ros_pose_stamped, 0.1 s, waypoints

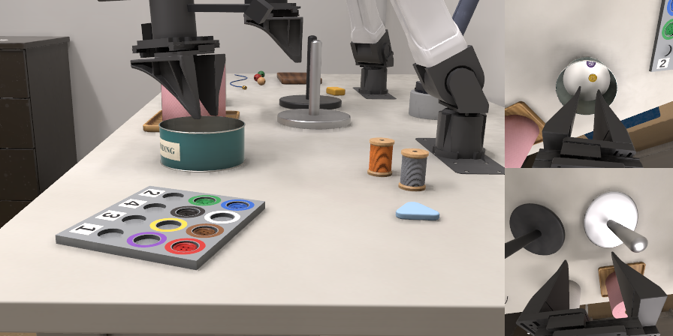R 271 16 114, -2 1 -100, -2 100 2, 75. L 408 351 70, -7 6 -100, 64 77 0, 28. Camera 341 1063 193, 1 -96 -27, -100 -1 1
right_pose: {position: {x: 0.2708, y: 0.0157, z: 0.1145}, orientation: {x: 0.011, y: -1.000, z: -0.007, w: 0.010}}
right_gripper: {position: 0.0750}
left_pose: {position: {x: 0.4078, y: 0.3509, z: 0.0704}, orientation: {x: -0.339, y: -0.940, z: -0.017, w: 0.044}}
left_gripper: {position: 0.0279}

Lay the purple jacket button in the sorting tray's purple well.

right_pose: {position: {x: 0.2706, y: 0.0158, z: 0.1144}, orientation: {x: 0.011, y: -1.000, z: -0.007, w: 0.010}}
left_pose: {position: {x: 0.3958, y: 0.3598, z: 0.0546}, orientation: {x: -0.339, y: -0.940, z: -0.017, w: 0.044}}
left_gripper: {position: 0.0277}
